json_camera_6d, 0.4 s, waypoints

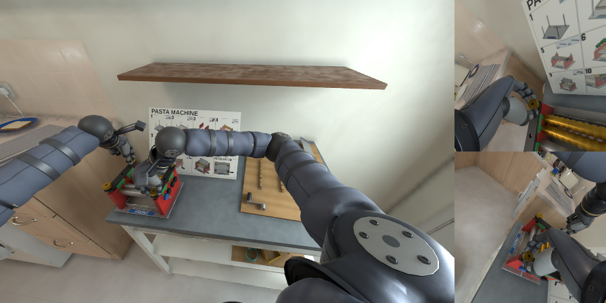R -236 126 488, 0 78 62, -98 -12 16, 18, tips 15 29 125, 24 61 125, 6 63 125, -10 41 58, -21 40 52. L -384 31 606, 0 78 62, 47 55 -69, 17, tips 15 -30 124, 24 -63 126, 7 -62 125, -9 -40 58, -21 -40 53. Base. Head -33 39. Camera 545, 0 -78 -63
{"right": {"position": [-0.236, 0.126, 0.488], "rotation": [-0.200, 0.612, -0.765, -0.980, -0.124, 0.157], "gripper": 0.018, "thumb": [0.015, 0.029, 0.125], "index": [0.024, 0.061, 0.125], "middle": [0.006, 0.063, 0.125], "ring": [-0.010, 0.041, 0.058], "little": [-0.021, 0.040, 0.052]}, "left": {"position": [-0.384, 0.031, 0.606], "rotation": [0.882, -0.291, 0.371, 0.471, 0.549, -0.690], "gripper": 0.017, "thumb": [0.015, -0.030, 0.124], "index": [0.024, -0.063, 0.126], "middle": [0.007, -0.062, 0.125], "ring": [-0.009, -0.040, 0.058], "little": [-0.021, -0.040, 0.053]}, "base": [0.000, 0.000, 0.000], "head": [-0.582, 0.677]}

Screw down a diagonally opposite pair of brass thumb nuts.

{"right": {"position": [-0.237, 0.126, 0.489], "rotation": [-0.735, 0.424, -0.529, -0.678, -0.457, 0.576], "gripper": 0.004, "thumb": [0.015, 0.032, 0.125], "index": [0.024, 0.060, 0.125], "middle": [0.006, 0.062, 0.125], "ring": [-0.010, 0.041, 0.057], "little": [-0.021, 0.041, 0.052]}, "left": {"position": [-0.383, 0.031, 0.607], "rotation": [0.991, 0.079, -0.105, -0.131, 0.623, -0.772], "gripper": 0.003, "thumb": [0.015, -0.032, 0.124], "index": [0.024, -0.061, 0.126], "middle": [0.007, -0.061, 0.125], "ring": [-0.010, -0.041, 0.058], "little": [-0.021, -0.039, 0.052]}, "base": [0.000, 0.000, -0.001], "head": [-0.580, 0.677]}
